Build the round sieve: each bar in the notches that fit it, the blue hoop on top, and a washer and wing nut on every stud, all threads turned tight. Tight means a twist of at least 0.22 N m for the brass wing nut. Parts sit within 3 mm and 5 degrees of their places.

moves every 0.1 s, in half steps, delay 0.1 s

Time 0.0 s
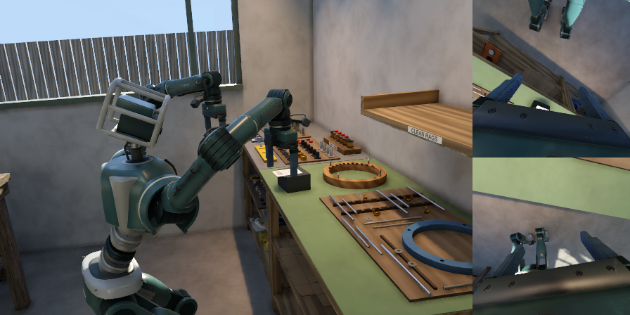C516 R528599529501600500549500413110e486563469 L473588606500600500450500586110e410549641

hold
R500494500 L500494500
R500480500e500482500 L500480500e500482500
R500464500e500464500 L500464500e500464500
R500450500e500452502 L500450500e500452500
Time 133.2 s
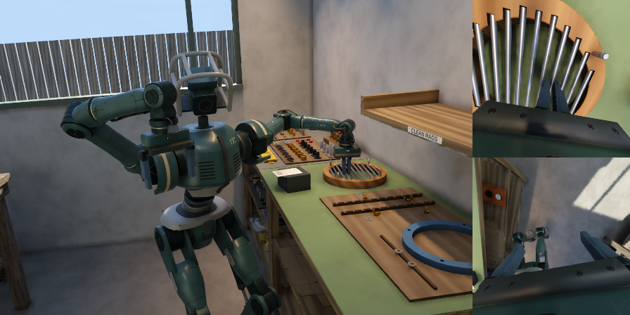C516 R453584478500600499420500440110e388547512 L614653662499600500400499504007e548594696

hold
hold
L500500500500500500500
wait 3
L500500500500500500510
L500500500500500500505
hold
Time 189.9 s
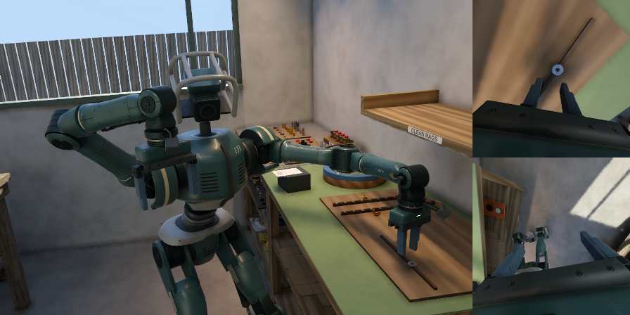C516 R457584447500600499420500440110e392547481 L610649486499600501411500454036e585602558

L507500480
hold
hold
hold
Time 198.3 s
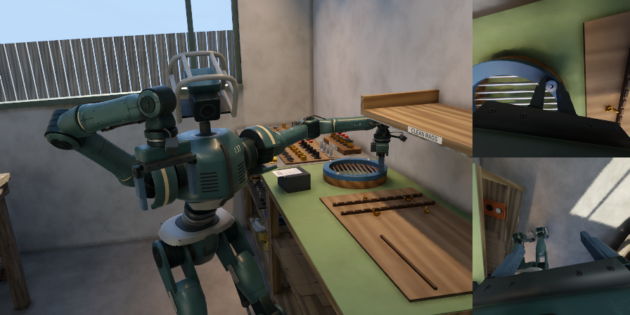C516 R457584447500600499420500440110e392547481 L646645642500600500470500405022e572595651

L500500500
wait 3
L500500500500500500510
L500500500500500500508
hold
hold
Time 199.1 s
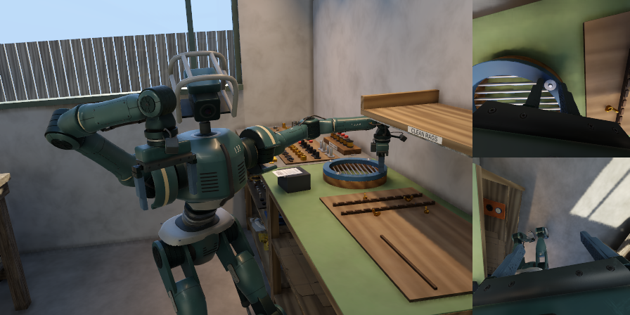C516 R457584447500600499420500440110e392547481 L646645642500600500470500405030e572595651

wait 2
L490486501
L474476502
L444482503500496500500
L414498503500494500500
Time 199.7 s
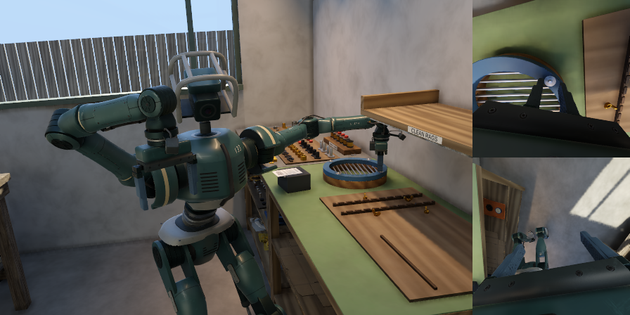C516 R457584447500600499420500440110e392547481 L643643642500600500470500405030e570594653

L394504499500494500500e408488564
L387502495498494500500e407490556
L385496489498492500500e407496548
L387492483498492502500
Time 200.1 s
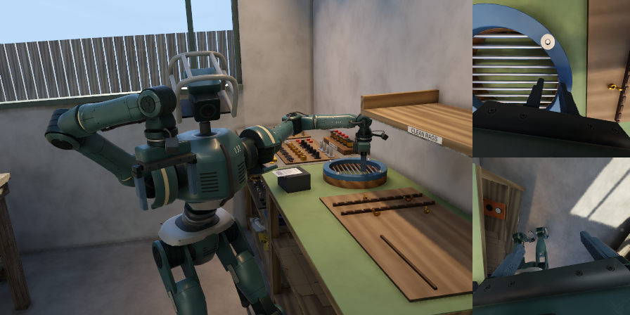C516 R457584447500600499420500440110e392547481 L623642642500600500474501403030e553592665

L388492473500492502500
L391496463500492502500
L402506446498492500500e443500514
L417516429498494502500e468504508
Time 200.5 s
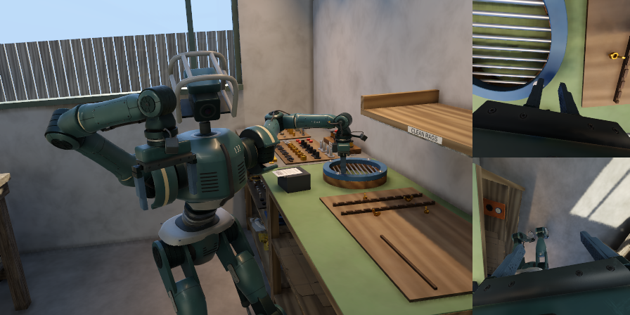C516 R457584447500600499420500440110e392547481 L601641636500600501480501402030e535590671

L446526411498494502500e514506497
L482532401498492502500e557504486
L520532399498492500500e591504474
L550526409500492502500e610506461
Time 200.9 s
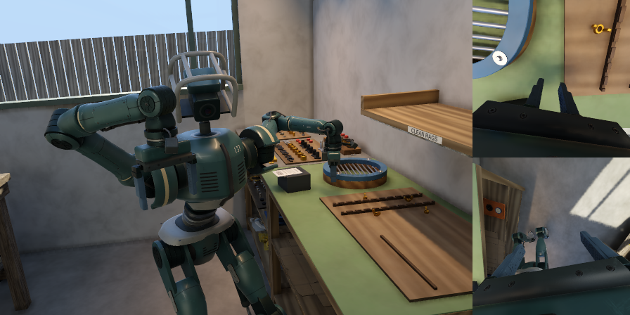C516 R457584447500600499420500440110e392547481 L590646619500600500485500401030e536591671

L575514421500492500500e611512451
L590506432498494500500e603514444
L601502444498494500500e592514440
L605502453500494500500e582518439
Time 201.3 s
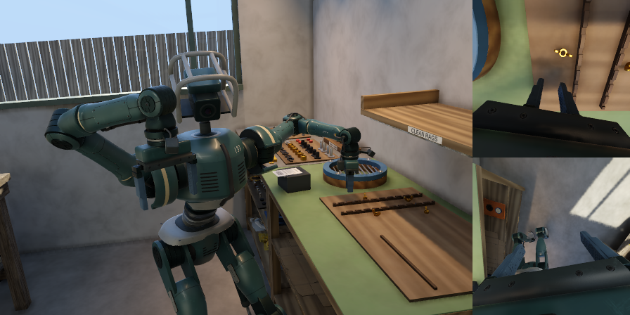C516 R457584447500600499420500440110e392547481 L604649603500600500490500401030e558593662

L608500461500492498500e576520435
L610500469500492498500
L611498475500494498500
L611500481500494498500
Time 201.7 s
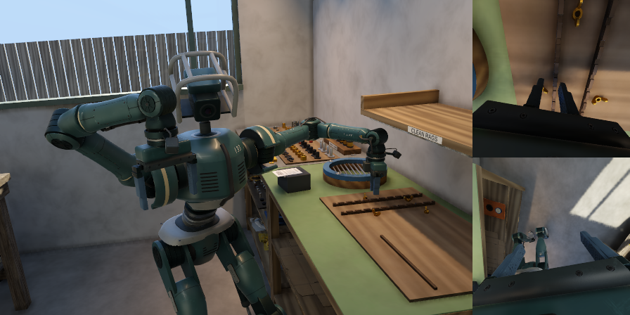C516 R457584447501600499420500440110e392547481 L626649595499600500495500400030e575596649

L607500485500494498500
L596500490500494498500
L572500496
L550500499502498498500
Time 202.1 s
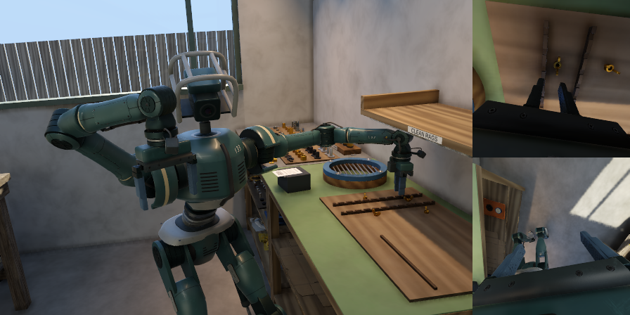C516 R457584447500600499420500440110e392547481 L647650591499600500500500400030e586600633

L526498500
hold
hold
hold
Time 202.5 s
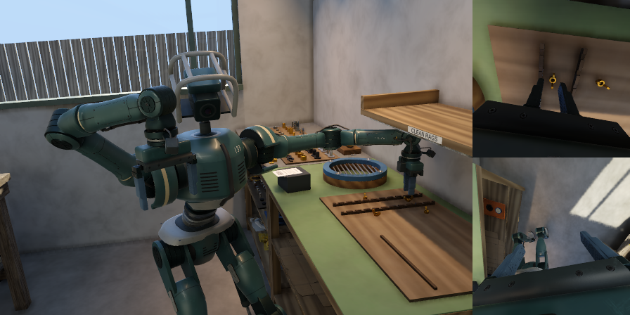C516 R457584447500600499420500440110e392547481 L654649591500600500501500400030e589601627

hold
L500504500498494500493
L500508498498488500500
L500512498500484500500
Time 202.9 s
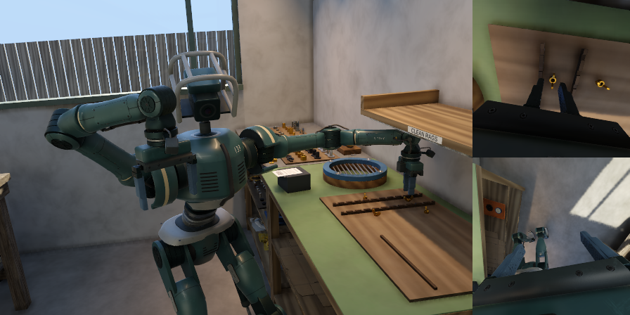C516 R457584447500600499420500440110e392547481 L654650591500600500503500400030e589601627

L500516496500484500500
L500522496500488500500
L500526498500492500500
L500526500
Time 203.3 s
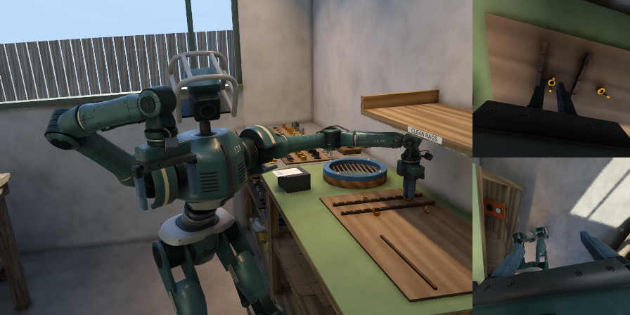C516 R457584447500600499420500440110e392547481 L654654590500600500513500401023e589602627

L500522500
L500514500
hold
hold
